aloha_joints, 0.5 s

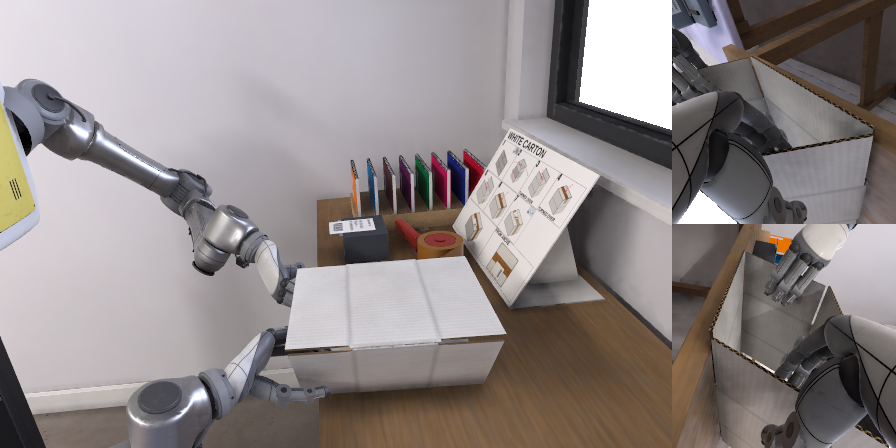R joints 14 35 -35 91 -45 12 19, 668 -147 879, 92 16 -35, -4 95 31, 46, tips 14 20 134, 25 82 136, 6 82 135, -11 82 131. L joints 30 39 -61 110 -6 -44 -32, 657 95 877, 92 16 -35, -5 95 31, 46, tips 13 -20 134, 24 -82 135, 6 -82 135, -11 -82 132. Torso joints 751. Base. Camera 767 -741 1365, -8 92 -38, 99 5 -9
[0.531, 0.682, -1.067, 1.919, -0.102, -0.769, -0.550, 0.45, 0.013, -0.020, 0.134, 0.024, -0.082, 0.135, 0.006, -0.082, 0.135, -0.011, -0.082, 0.132, 0.249, 0.618, -0.604, 1.582, -0.790, 0.213, 0.331, 0.44, 0.014, 0.020, 0.134, 0.025, 0.082, 0.136, 0.006, 0.082, 0.135, -0.011, 0.082, 0.131, 0.751, 0.000, 0.000, 0.000]

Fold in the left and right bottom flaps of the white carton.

[0.543, 0.682, -1.066, 1.903, -0.089, -0.757, -0.553, 0.45, 0.014, -0.019, 0.134, 0.024, -0.082, 0.135, 0.006, -0.082, 0.135, -0.011, -0.082, 0.131, 0.263, 0.614, -0.606, 1.566, -0.786, 0.214, 0.332, 0.44, 0.014, 0.020, 0.134, 0.025, 0.082, 0.136, 0.006, 0.082, 0.136, -0.011, 0.082, 0.131, 0.751, 0.000, 0.000, 0.000]
